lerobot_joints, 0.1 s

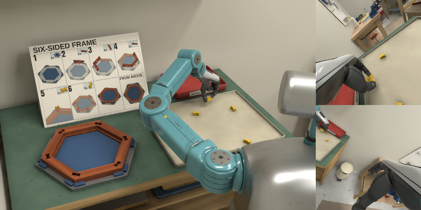R joints 166 68 -80 110 109 -115 47, 371 -333 300, 0 0 -100, 100 0 0, 96, tips 15 -12 123, 21 106 124, 4 106 125. L joints 109 38 -76 73 100 -71 -22, 662 180 52, 0 0 -100, -56 83 0, 9, tips 15 -31 124, 15 -65 125, 6 -44 68. Torso joints 145. Base. Camera -648 448 891, 83 -4 -56, -3 -100 3
{"right_j1.pos": 165.8, "right_j2.pos": 68.5, "right_j3.pos": -80.3, "right_j4.pos": 110.2, "right_j5.pos": 109.4, "right_j6.pos": -114.8, "right_j7.pos": 46.7, "right_grip.pos": 100, "right_thumb_x.pos": 15.0, "right_thumb_y.pos": -12.0, "right_thumb_z.pos": 123.1, "right_index_x.pos": 21.2, "right_index_y.pos": 105.6, "right_index_z.pos": 124.3, "right_middle_x.pos": 4.0, "right_middle_y.pos": 106.3, "right_middle_z.pos": 125.3, "left_j1.pos": 108.7, "left_j2.pos": 38.1, "left_j3.pos": -75.7, "left_j4.pos": 72.8, "left_j5.pos": 100.4, "left_j6.pos": -70.6, "left_j7.pos": -22.3, "left_grip.pos": 9, "left_thumb_x.pos": 14.9, "left_thumb_y.pos": -30.6, "left_thumb_z.pos": 124.0, "left_index_x.pos": 15.3, "left_index_y.pos": -64.6, "left_index_z.pos": 125.0, "left_middle_x.pos": 6.1, "left_middle_y.pos": -44.0, "left_middle_z.pos": 68.4, "t1.pos": 144.9, "forward.pos": 0.0, "left.pos": 0.0, "turn_left.pos": 0.0}

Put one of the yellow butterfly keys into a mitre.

{"right_j1.pos": 166.1, "right_j2.pos": 68.1, "right_j3.pos": -80.1, "right_j4.pos": 109.8, "right_j5.pos": 109.5, "right_j6.pos": -115.2, "right_j7.pos": 46.7, "right_grip.pos": 100, "right_thumb_x.pos": 15.0, "right_thumb_y.pos": -12.0, "right_thumb_z.pos": 123.1, "right_index_x.pos": 21.2, "right_index_y.pos": 105.6, "right_index_z.pos": 124.3, "right_middle_x.pos": 4.0, "right_middle_y.pos": 106.3, "right_middle_z.pos": 125.3, "left_j1.pos": 112.0, "left_j2.pos": 48.1, "left_j3.pos": -78.1, "left_j4.pos": 82.3, "left_j5.pos": 101.4, "left_j6.pos": -70.4, "left_j7.pos": -15.6, "left_grip.pos": 0, "left_thumb_x.pos": 16.2, "left_thumb_y.pos": -41.5, "left_thumb_z.pos": 121.0, "left_index_x.pos": 17.4, "left_index_y.pos": -54.9, "left_index_z.pos": 122.5, "left_middle_x.pos": 6.1, "left_middle_y.pos": -44.0, "left_middle_z.pos": 65.4, "t1.pos": 142.4, "forward.pos": -0.2, "left.pos": 0.1, "turn_left.pos": 0.0}
